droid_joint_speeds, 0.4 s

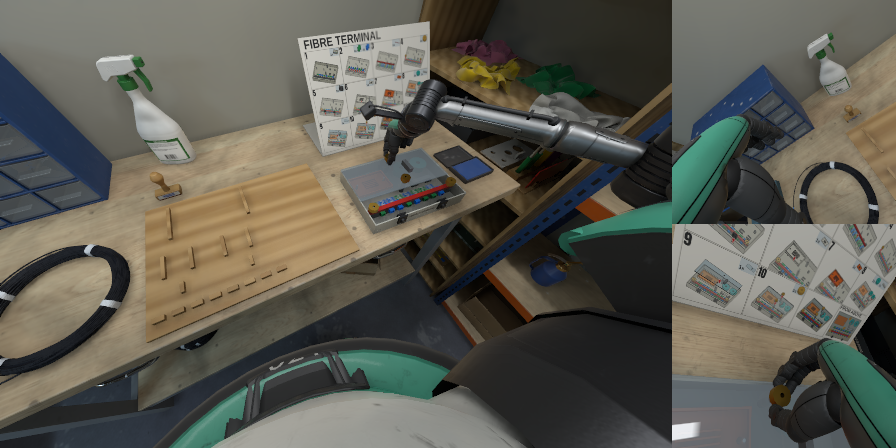R joints 71 67 -77 105 47 -67 68, 535 -327 962, -1 2 -100, 93 -37 -1, 17, tips 14 32 124, 23 64 125, 6 64 125, -10 41 57, -21 40 52. L joints 93 86 -40 117 89 -105 37, 361 378 1302, 0 -1 -100, -99 -16 0, 96, tips 15 12 123, 21 -106 124, 4 -106 125, -13 -107 122, -28 -104 102. Torso joints 319. Base. Head -18 52. Camera 95 -23 1364, 54 -19 -82, -30 -95 2

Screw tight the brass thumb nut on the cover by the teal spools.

[0.11, -0.56, -0.01, -0.42, -0.08, -1.17, 1.39, 0.98, -0.001, -0.009, 0.003, 0.003, 0.008, 0.003, 0.000, 0.004, 0.002, -0.001, 0.002, -0.002, -0.001, 0.003, -0.002, 0.01, -0.02, 0.01, -0.01, -0.01, -0.03, 0.00, 0.00, 0.000, 0.000, 0.000, 0.000, 0.000, 0.000, 0.000, 0.000, 0.000, 0.000, 0.000, 0.000, 0.000, 0.000, 0.000, -0.005, 0.000, 0.000, 0.000, 0.00, 0.00]
